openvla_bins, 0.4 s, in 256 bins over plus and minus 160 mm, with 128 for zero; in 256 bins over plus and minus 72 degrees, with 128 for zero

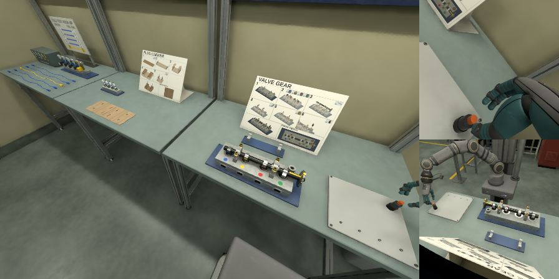R 693 206 530, 0 71 71, 33 -67 67, 32, tips 13 17 104, 20 62 105, 5 62 105. Base. Camera 596, 0 -71 -71

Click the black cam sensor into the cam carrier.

128 136 135 128 128 128 104 128 128 128 128 128 128 128 128 128 128 128 128
